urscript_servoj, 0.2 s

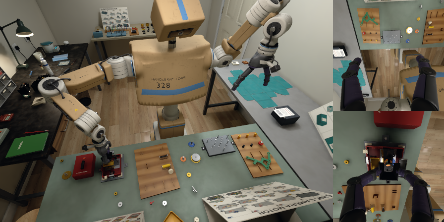R joints 98 65 -116 116 -73 -5 -42, 294 -410 110, -3 -2 -100, -100 -2 3, 33, tips 0 -24 145, 0 26 146. L joints 166 27 -130 104 -84 61 -124, 299 282 478, 0 0 -100, 0 -100 0, 126, tips 0 75 146, 0 -74 147. Torso joints 583. Base. Camera 773 -179 888, -69 13 -71, 20 98 -1
servoj([1.7085, 1.1420, -2.0244, 2.0300, -1.2821, -0.0873, -0.7285]) # right
rq_move(187) # right
set_thumb([0.000, -0.024, 0.145]) # right
set_index([0.000, 0.026, 0.146]) # right
servoj([2.8938, 0.4725, -2.2709, 1.8233, -1.4705, 1.0718, -2.1689]) # left
rq_move(0) # left
set_thumb([0.000, 0.075, 0.146]) # left
set_index([0.000, -0.074, 0.147]) # left
set_torso([0.583])
set_base([0.000, 0.000, 0.0000])

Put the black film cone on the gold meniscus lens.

servoj([1.7009, 1.1387, -2.0258, 2.0264, -1.2748, -0.0912, -0.7295]) # right
rq_move(217) # right
set_thumb([0.000, 0.000, 0.134]) # right
set_index([0.000, -0.012, 0.128]) # right
set_base([0.000, 0.000, -0.0002])
